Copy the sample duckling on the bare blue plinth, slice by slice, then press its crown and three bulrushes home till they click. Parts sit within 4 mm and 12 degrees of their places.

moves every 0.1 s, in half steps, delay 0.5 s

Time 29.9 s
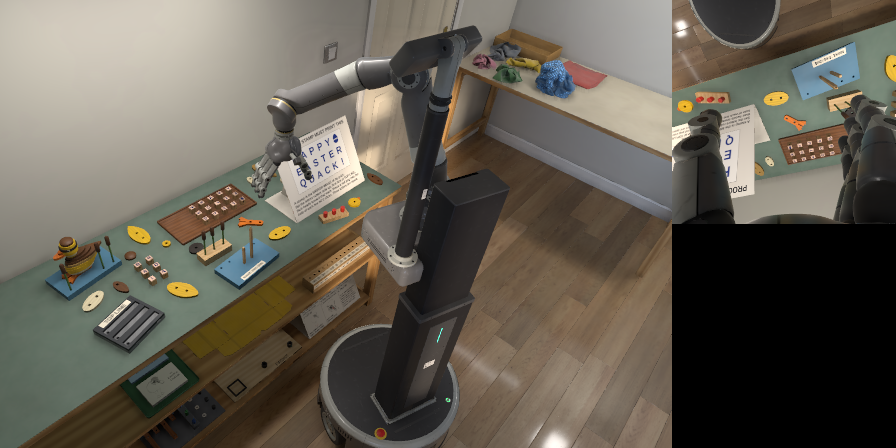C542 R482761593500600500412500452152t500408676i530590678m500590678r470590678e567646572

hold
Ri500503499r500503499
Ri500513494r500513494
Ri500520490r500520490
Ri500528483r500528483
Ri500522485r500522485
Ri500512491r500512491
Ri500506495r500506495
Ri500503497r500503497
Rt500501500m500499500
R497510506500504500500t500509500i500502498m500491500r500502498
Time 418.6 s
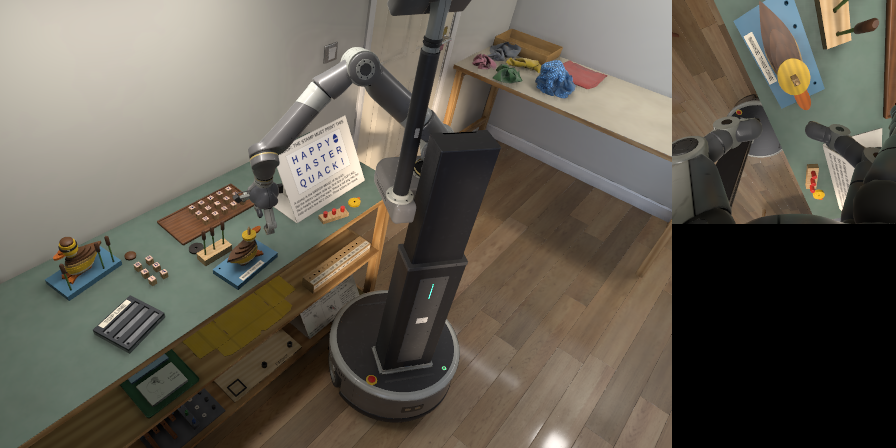C542 R469795578499600502456498590050t500463659i530624657m500535662r470625657e536666614

R516496501
hold
hold
hold
B496500500
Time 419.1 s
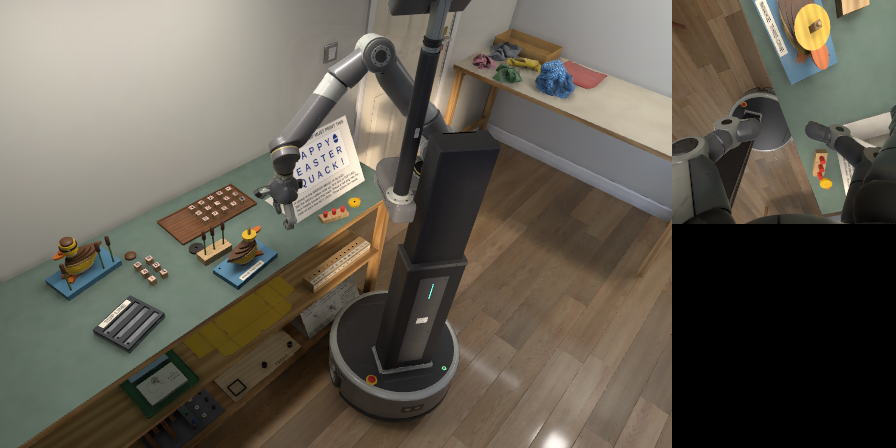C542 R483792580499600500456499590050t500463659i530624657m500535662r470625657e546656617

B486500500
R501500499 B472500500
B459500500
B450500500
B444500500
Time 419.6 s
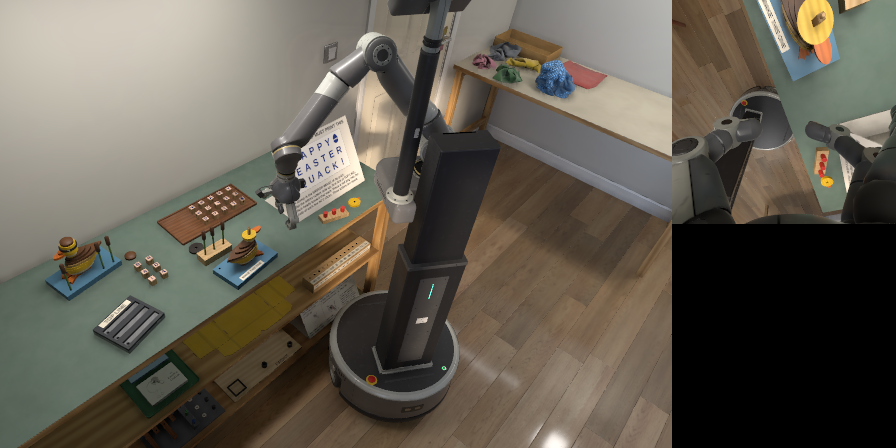C542 R485792580500600500456500590050t500463659i530624657m500535662r470625657e547655617

B442500500
B445500500
B452500501
B462500501
B475500500
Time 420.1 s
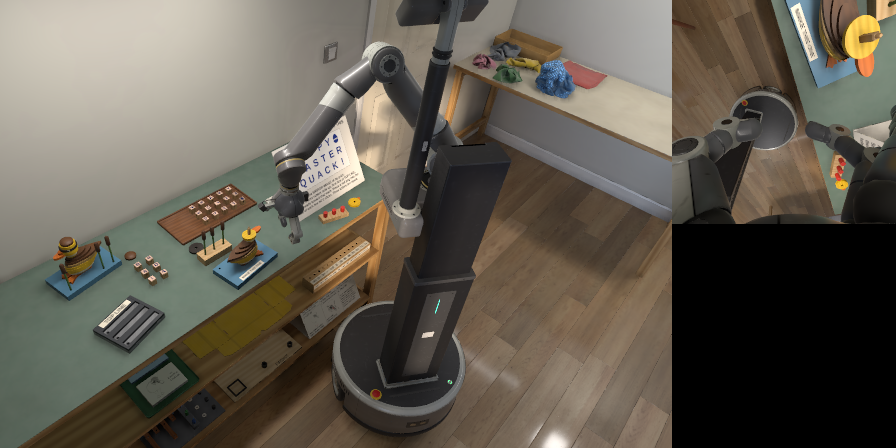C542 R489792560500600500456500590050t500463659i530624657m500535662r470625657e551655601

B489500500
B498500507
B501500519
R500500497 B501500533
B500500545
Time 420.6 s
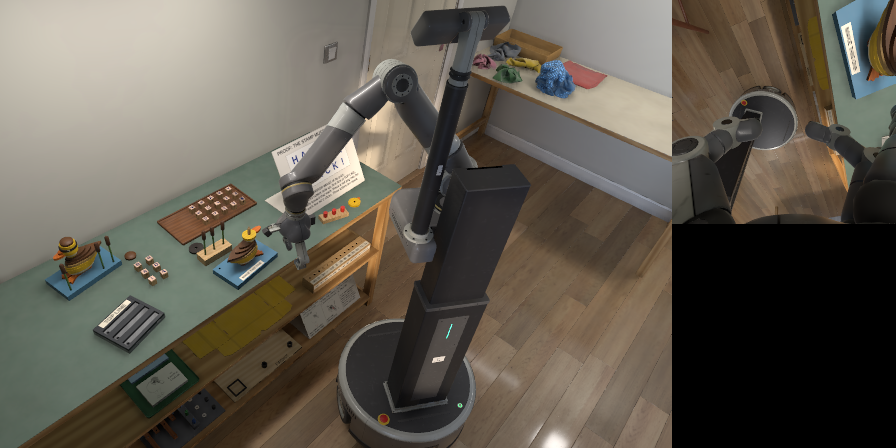C542 R495792535500600501456499590050t500463659i530624657m500535662r470625657e557655573

B500500556
R501500499500498500500 B500500564
B501500570
B500500573
B500500573
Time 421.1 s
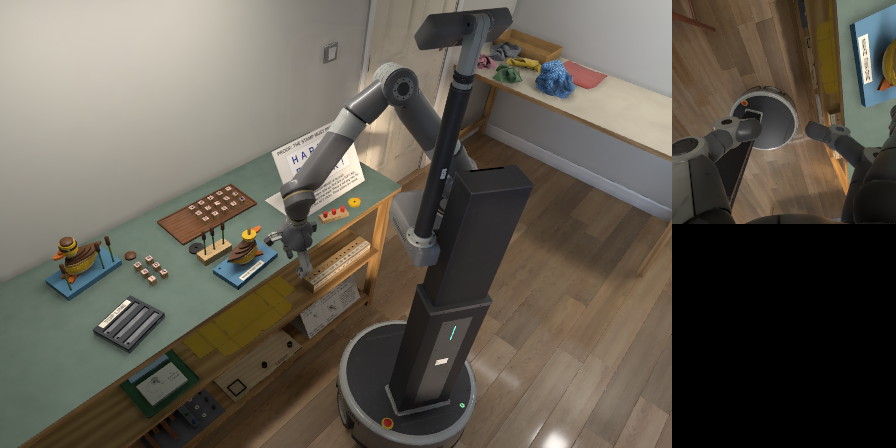C542 R497792525500600500450500587050t500463659i530624657m500535662r470625657e557655568

B500500571
B500500567
B500500560
B500500550
R500498503 B500500539
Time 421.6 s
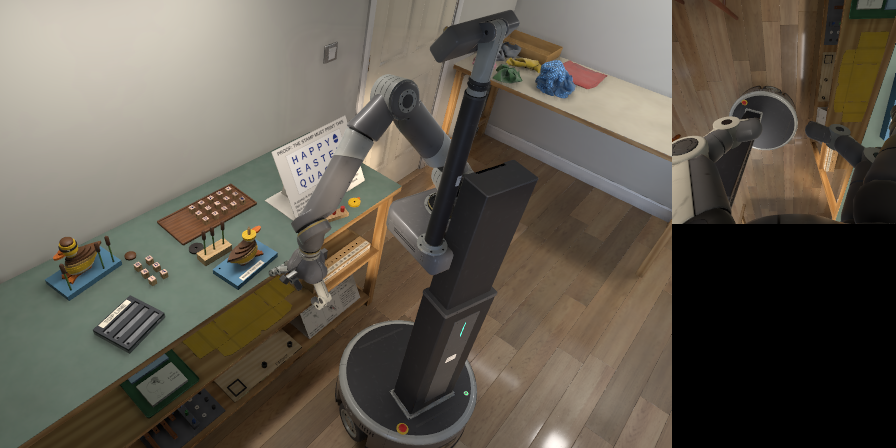C542 R509792493500600500429500570050t500463659i530624657m500535662r470625657e555655551

B500500526
B500500513
R497500503500502500500 B505500503
B518500499
B533500499
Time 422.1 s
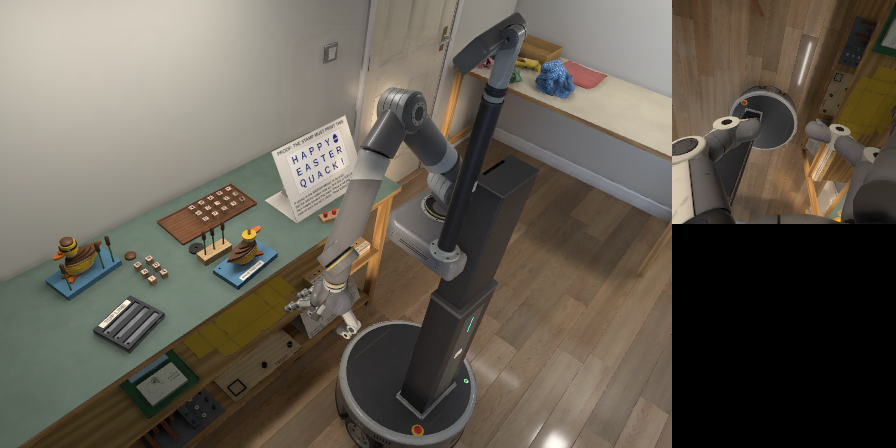C542 R526792469500600500415500552050t500463659i530624657m500535662r470625657e558655535

B545500500
B553500500
B555500500
B551500499
B542500499
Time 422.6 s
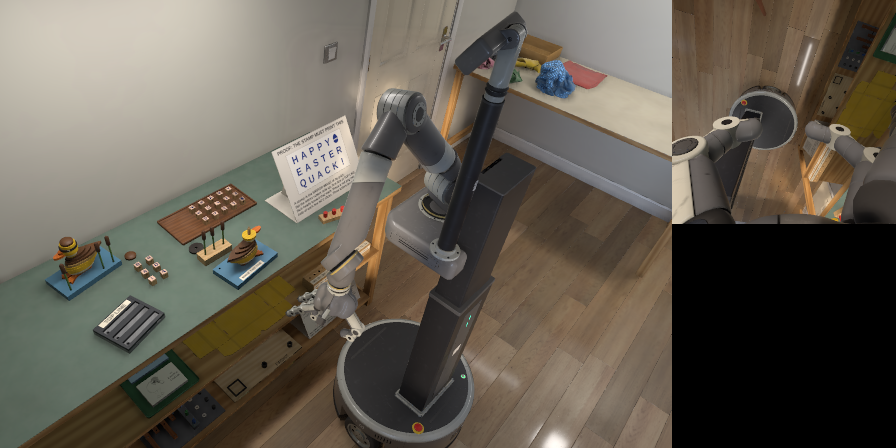C542 R525792469499600501413499550050t500463659i530624657m500535662r470625657e557655534

B529500500
B514500500
hold
hold
hold
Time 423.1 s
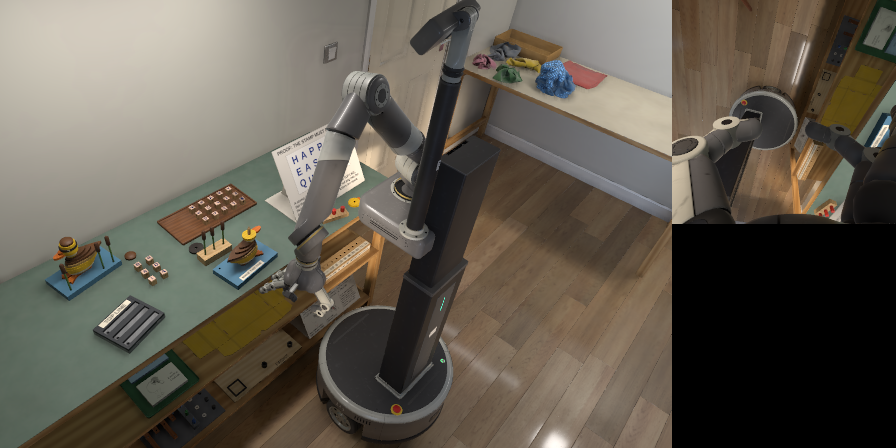C542 R504792489500600500414500550050t500463659i530624657m500535662r470625657e537655552

hold
hold
hold
hold
hold
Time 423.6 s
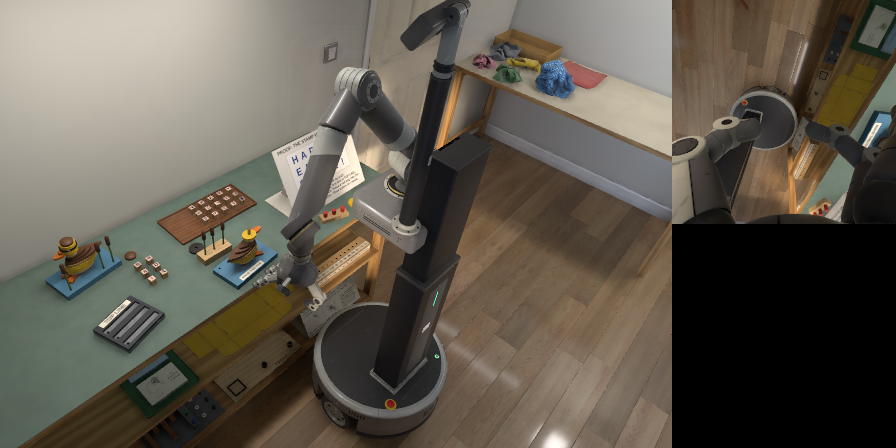C542 R501792492500600500413500550050t500463659i530624657m500535662r470625657e531655558

R502504521500508500500t500500501
R504508545501518499500
R505510568501524499500
R505514579503530500500
R505516590503534500500
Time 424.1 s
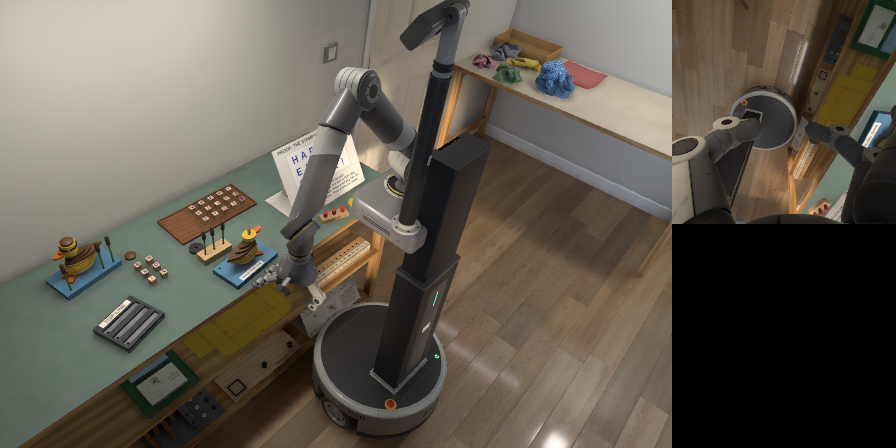C542 R500792492500600500413500550050t500463659i530624657m500535662r470625657e531655558

R508518596503536497500
R508516599503538497500
R508516599503538497500
R508518599503538497500
R511518599504538498500
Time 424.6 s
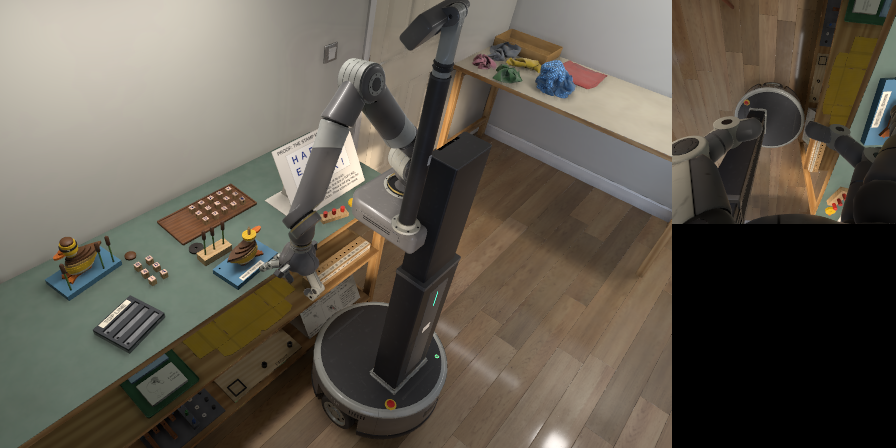C542 R501795508500600502426499567050t500462659i530624657m500535662r470625657e534652562

R512518597504536498500
R514518596503536497500
R515518597503538497500
R515518597503538497500
R517516596503538497500
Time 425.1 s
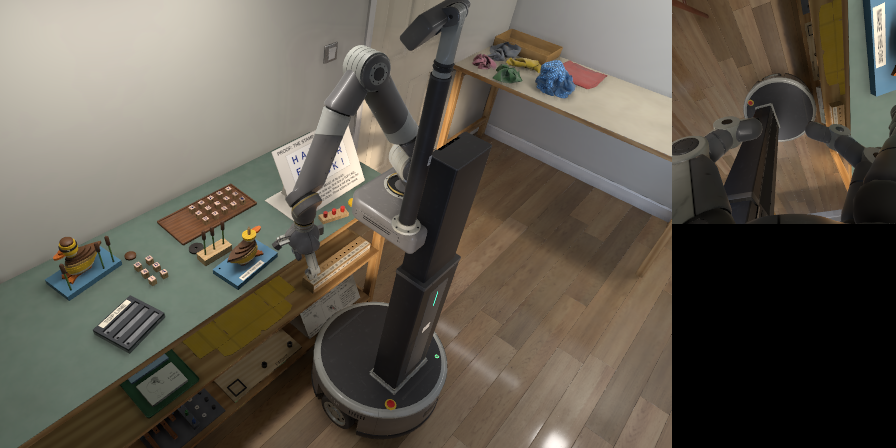C542 R504800536504600503455499589050t500462659i530624657m500535662r470625657e537647571

R519516596501536496500
R522518596500536497500
R522518596501538499500
R524516594503538497500
R528518593501536496500
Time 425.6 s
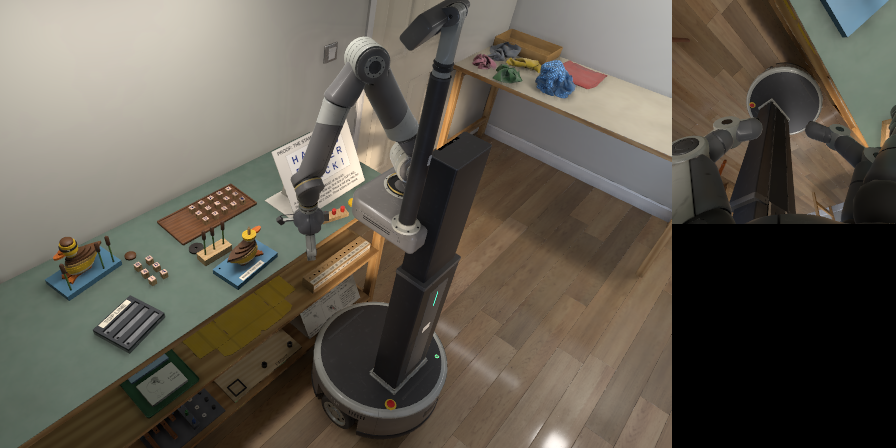C542 R508805562507600503490498599050t500462659i530624657m500535662r470625657e537645580

R529518594500536497500e492508561
R532518594501538499500e496510565
R533516593501538499500
R535518591501538499500
R536518592501538499500
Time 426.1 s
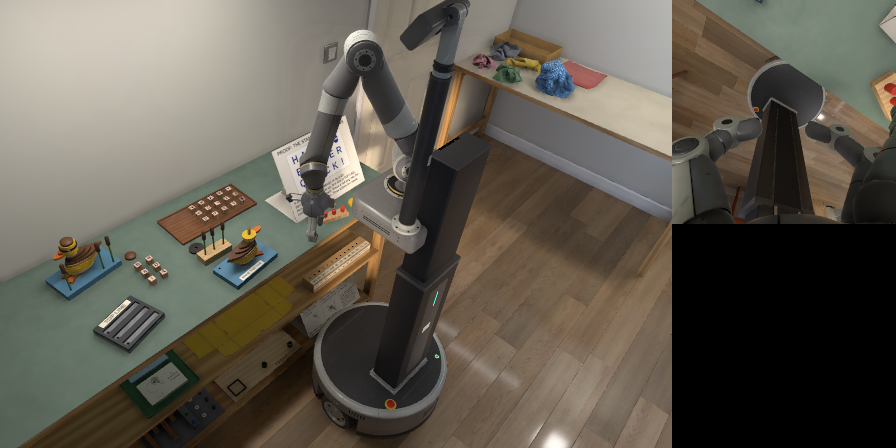C542 R514809588511599499525498597050t500462659i530624657m500535662r470625657e535646592

R538518591501538499500
R539516592503538500500
R540516591501536501500
R542518589501536501500
R543518591501538499500
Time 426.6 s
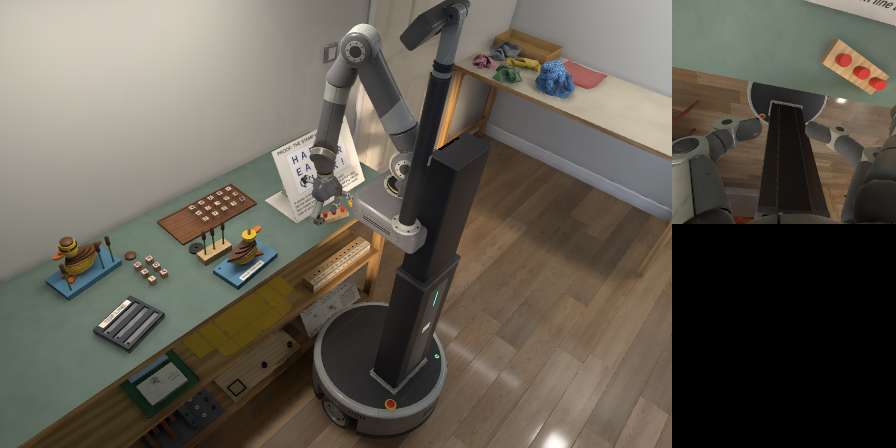C542 R523815614512599495558498581050t500462659i530624657m500535662r470625657e534649611

R545518589501538499500
R545518587503536500500
R542520581503534500500
R539520573500530500500e538524556
R531520560500526500500e534524549
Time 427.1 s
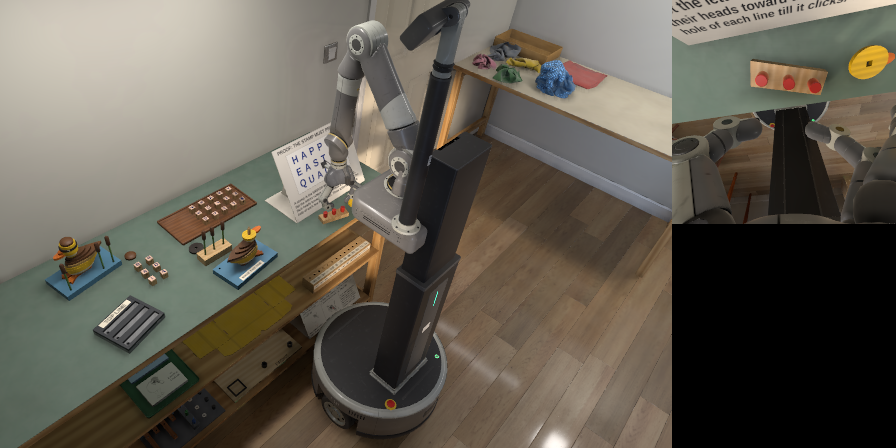C542 R534820639509599491583498555050t500462659i530624657m500535662r470625657e540653631

R524520547500520500500e522522538
R516516532503514500500e512516525
R510512521503510500500e507510515
hold
hold
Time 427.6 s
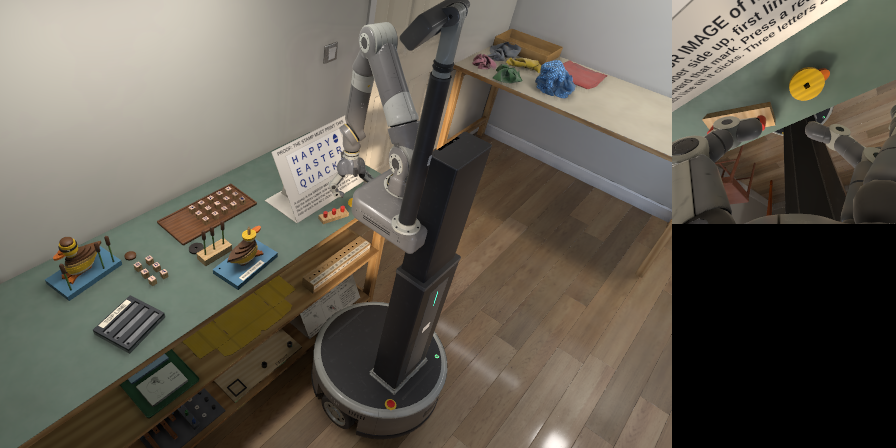C542 R546825661506599488597497526050t500462659i530624657m500535662r470625657e550659649

R500500500
hold
R503502500
R510518501500502500500
R518534501500504500500
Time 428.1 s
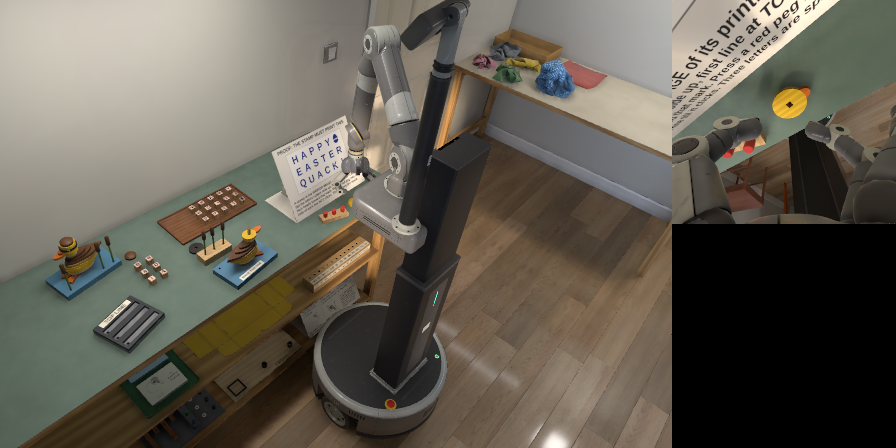C542 R549828668505599489599497516050t500462659i530624657m500535662r470625657e554663655

R513538501
R504532501
R500526500
R500524500
R500520500
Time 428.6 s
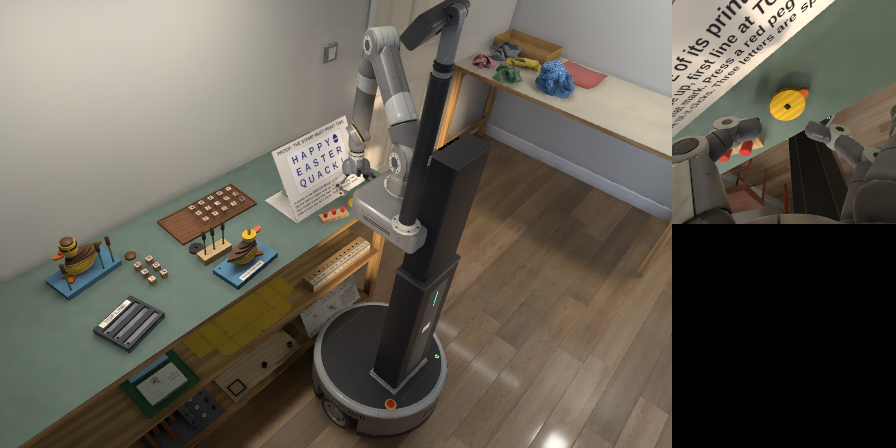C542 R550831668505599489599497515050t500462659i530624657m500535662r470625657e554665657

R501514499
hold
hold
R500500500
hold
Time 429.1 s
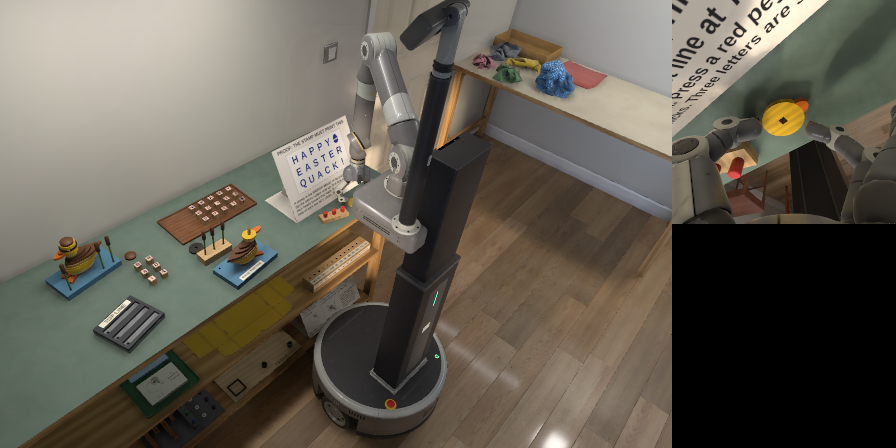C542 R552839668505599489599497514050t500462659i530624657m500535662r470625657e553672663

Rt500504498m500496498
Rt500505498m500495498
hold
Rm500495500
Rt500499501i500499501m500497499r500499501
Rt500500501i500496503m500494498r500493506
Rt500501500i500494505
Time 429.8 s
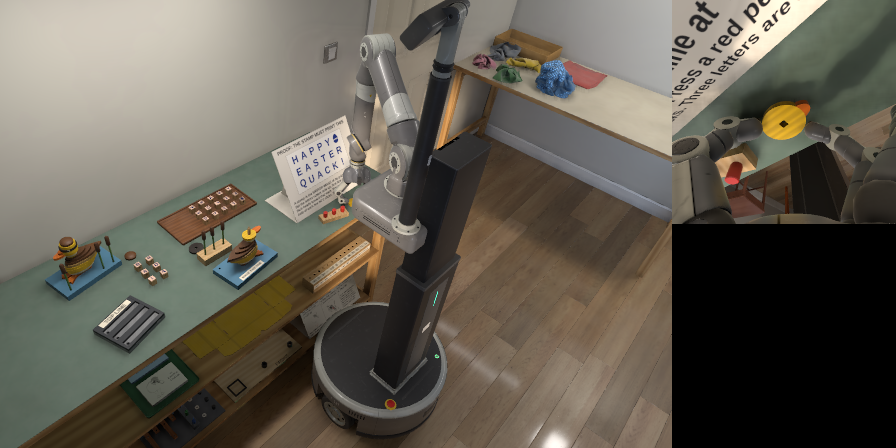C542 R552841668505599489599497514047t500464659i530624657m500534661r470625657e553674664

Rt500502499i500493506r500492506
Ri500493505r500492506
Ri500492506r500492506
Ri500492505r500492505
Rt500503499i500494504m500494498r500492505
R499494499t500505498i500493504m500490497r500492505
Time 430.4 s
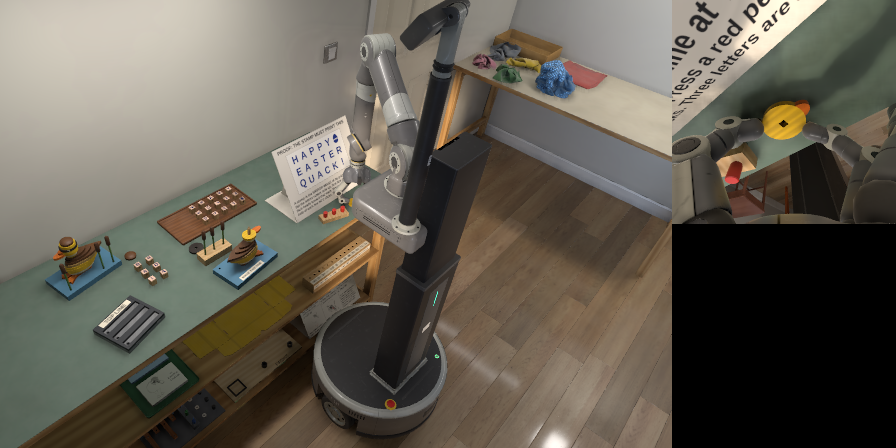C542 R552840668504599489599497514044t500465659i530621659m500532660r470620661e553674664

R497484497t500506498i500494504m500489496r500492505
R496472496t500506497i500494504r500492505
R493460493i500494504r500494503
R487446488i500493504r500496502
R478436476i500493504
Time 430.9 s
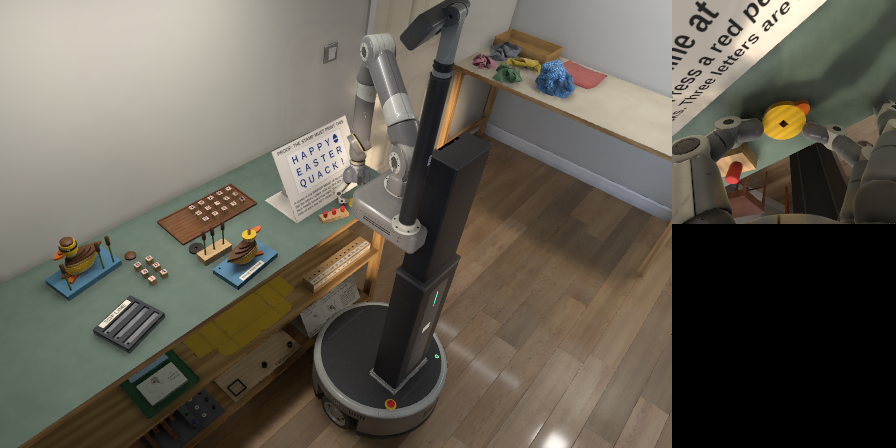C542 R552841668504599489599497514044t500465658i530611667m500532660r470608669e553674664

R461436460i500493503r500497501
R443442443
R433454434
R429466430e472472437
R427470428
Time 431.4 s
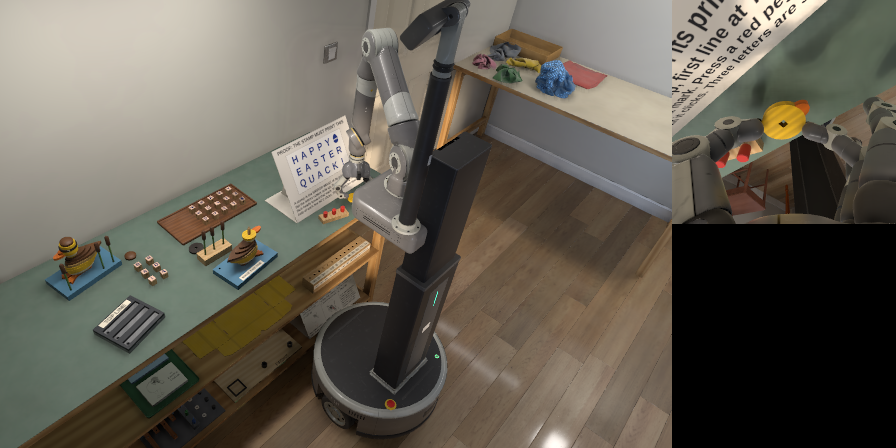C542 R550831666504599489599497514044t500464658i530601673m500531660r470598675e553665657

R428470431497498500500
R427470428
R427472428
R429470430
R430470428500498500500
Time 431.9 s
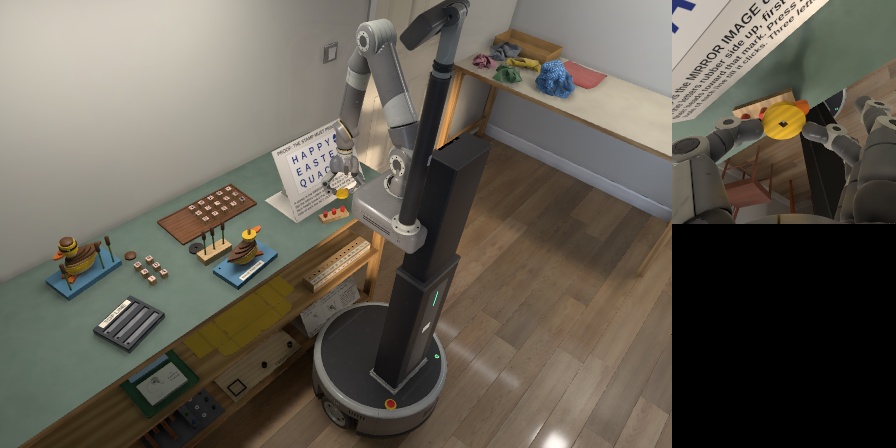C542 R535817651505599489599497514044t500464658i530594676m500531660r470595676e547653637

R427470428
R427470428e495492456
R429470430
R429470430
R427470428
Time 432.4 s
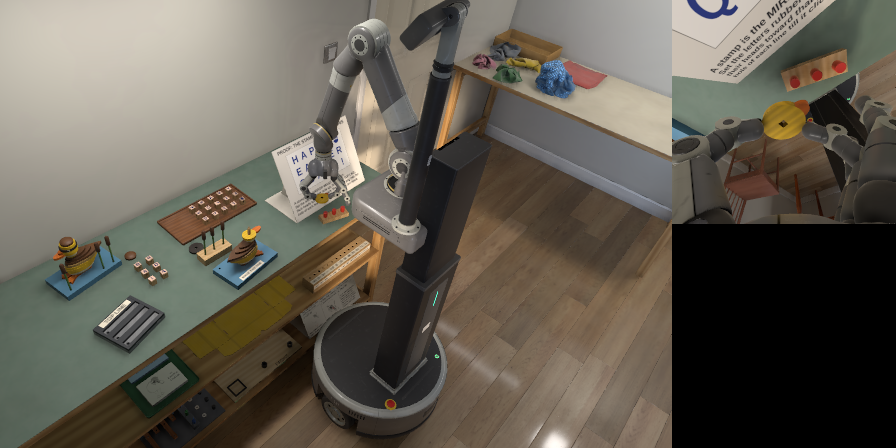C542 R515809631505599489599497515044t500464658i530594676m500531660r470595676e540648619

R427470428499498501500
R427470428
R429472430
R427472428
R429474430
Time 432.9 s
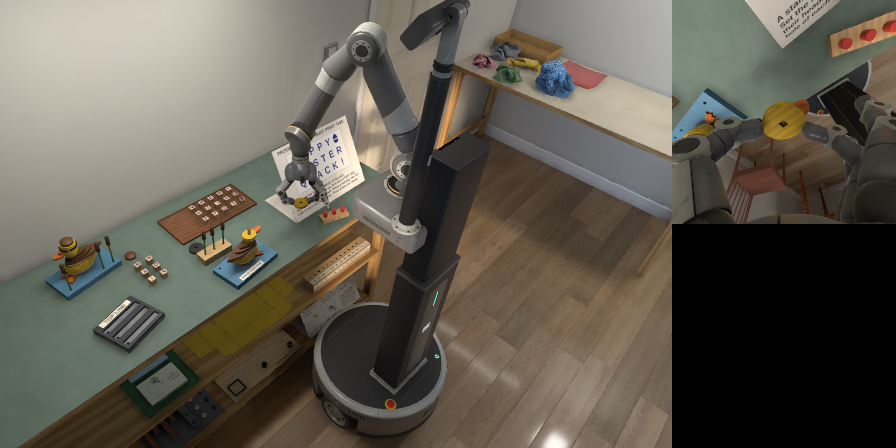C542 R495800611505599489599496516044t500464658i530594676m500531660r470595676e538646605

R433482434
R439494439
R449502452499498501500
R462508461e474518492
R474508472
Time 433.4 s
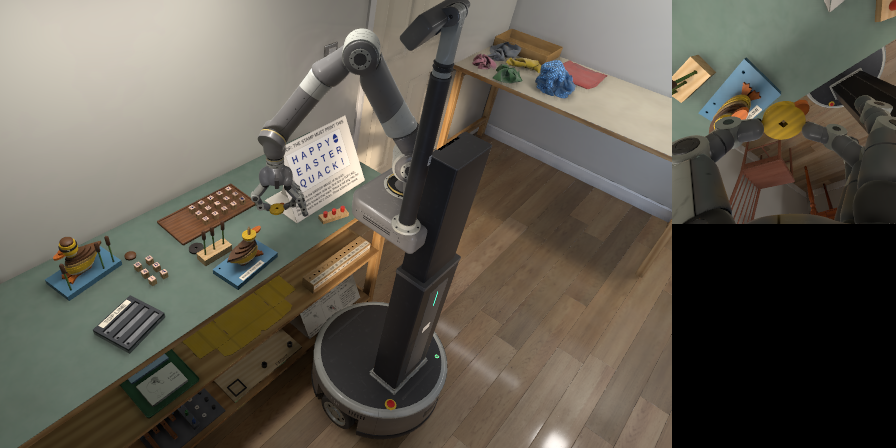C542 R475792592505599489599496516044t500464658i530594676m500531660r470595676e533647595

R483506483
hold
R499500499
hold
hold
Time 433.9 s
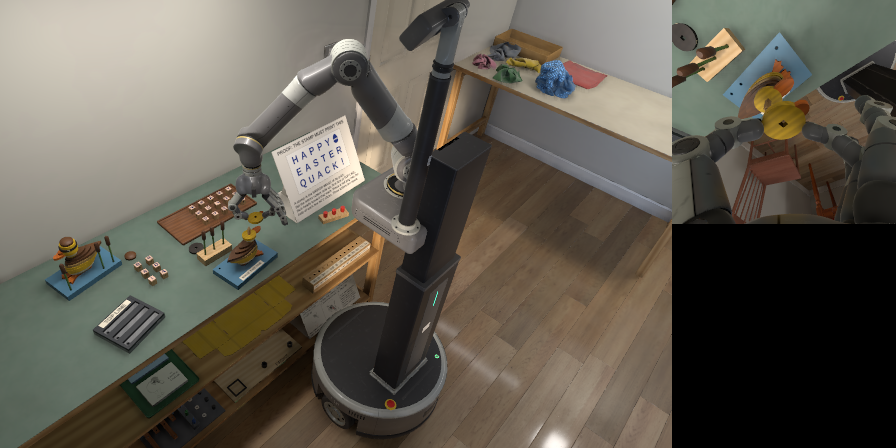C542 R459791576506599489598496517044t500464658i530594676m500531660r470595676e525652589

R496508502501502501500
R490516504
R489520503503502500500
R489518503503502500500
R493510502501502501500
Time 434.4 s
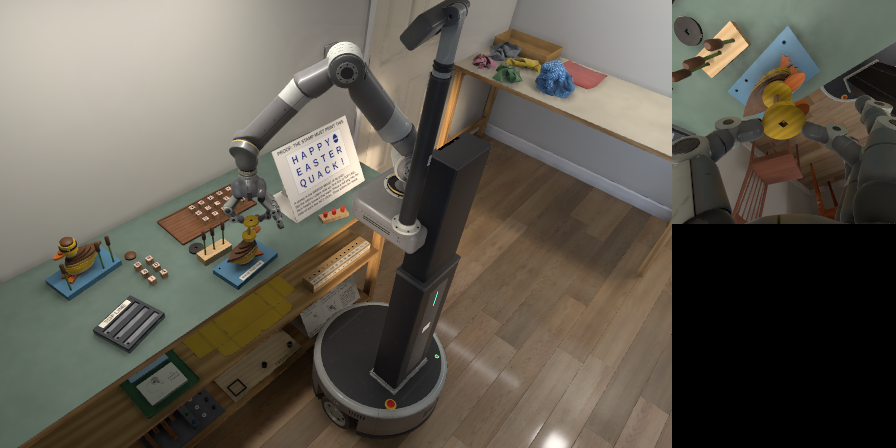C542 R457792574505599489598497517044t500464658i530594676m500531660r470595676e524654588

hold
hold
hold
R503506500500498500500
R503510500500496500500
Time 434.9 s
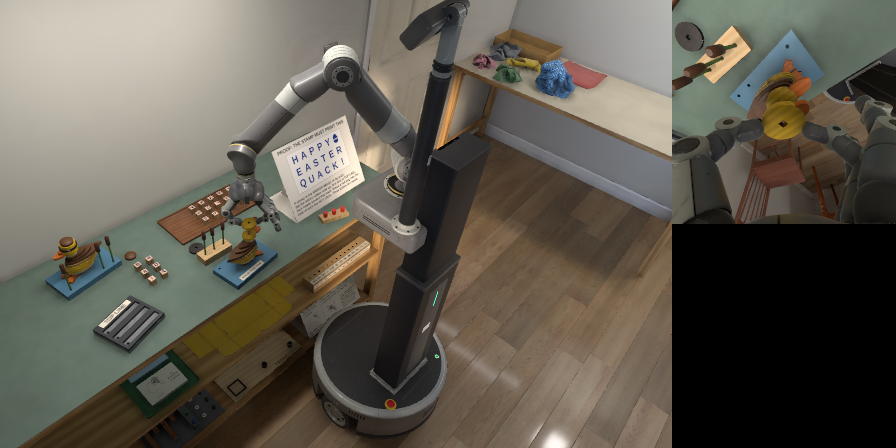C542 R455795575505599490599497516044t500464658i530594676m500531660r470595676e521656587

R501512501
R500510500
R501508499
R500508497
R501508499
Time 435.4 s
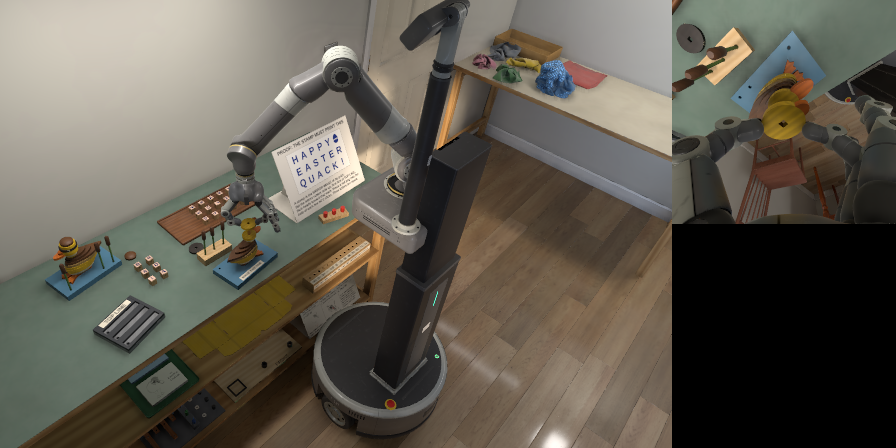C542 R454796575504599490599497516044t500464658i530594676m500531660r470595676e520657587

R500508500
hold
hold
hold
R501506501499500501500
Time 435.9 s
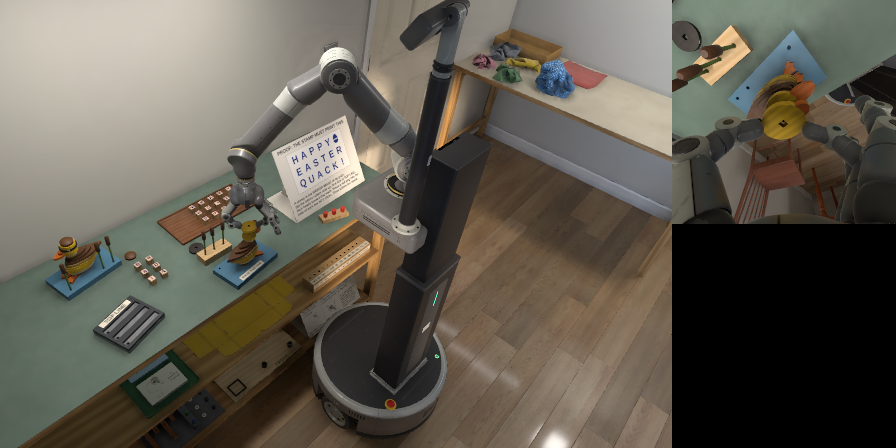C542 R455799574504599490599497517044t500464658i530594676m500531660r470595676e519658587

R501514501
R501520501
R499522501
R499518501
R501512501
hold
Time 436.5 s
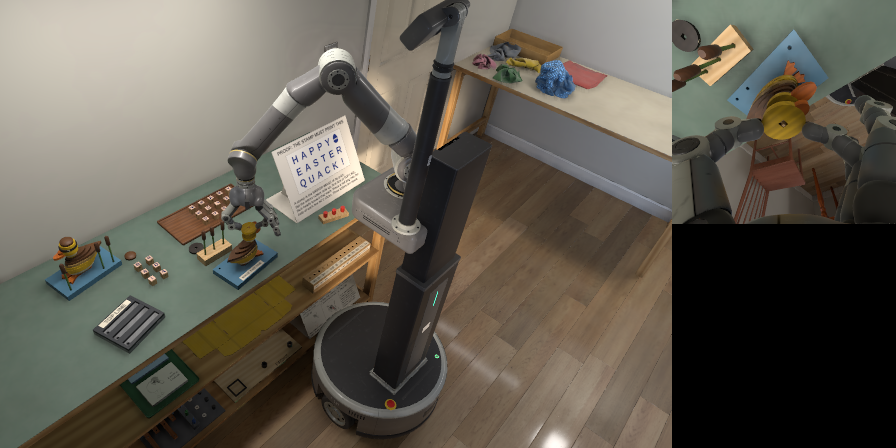C542 R455801574504599490599498517044t500464658i530594676m500531660r470595676e518659587

hold
hold
Rt500503499m500494498
Rt500501500m500499500
Rt500499502m500502500
